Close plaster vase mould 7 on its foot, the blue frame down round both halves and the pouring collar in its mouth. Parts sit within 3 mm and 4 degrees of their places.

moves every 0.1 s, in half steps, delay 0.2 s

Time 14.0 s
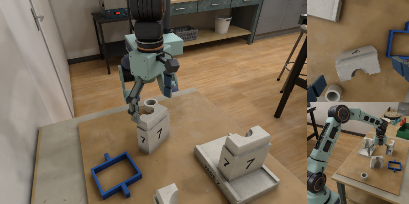C536 R494589366501600501436501423137e507484444

R500514500498500499500
R500530500
R500554500
R502568501
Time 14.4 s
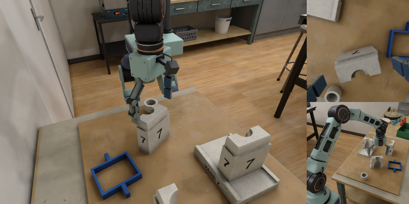C536 R495591366501600500436501423137e507485444

R502560501
R502540501497502501500
R499518502
hold
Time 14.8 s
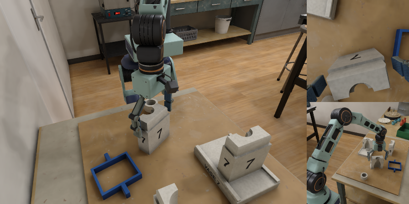C536 R495603366501600501436501423138e508489440

R500498500
hold
R500500500500498500460
hold
hold
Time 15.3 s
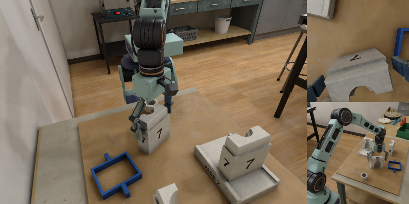C536 R495605366500600500436500423137e508489440

hold
hold
hold
R502498501
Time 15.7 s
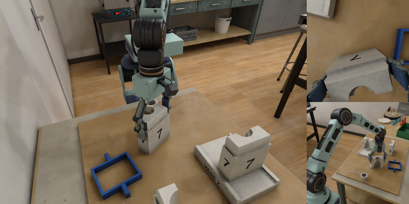C536 R494605366500600500436500423109e508489440

R503484499500498500500
R508466497501490498500
R520444492500472500500
R529430490500456500500e490478517
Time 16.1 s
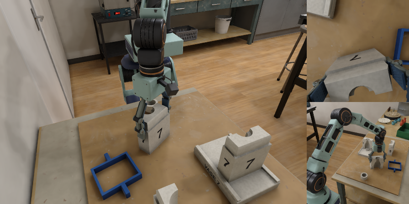C536 R495604366500600500437500423109e508489440

R537430487500448500500
R536440486500446500500
R538446485498442499500
R537450487498444499500
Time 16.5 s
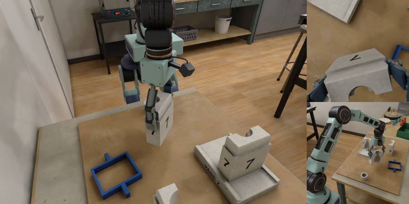C536 R501591364500600500462501408109e507485443

R537452487500444500500
R537456487500444500500
R539458488501444498500
R539458488500444500500
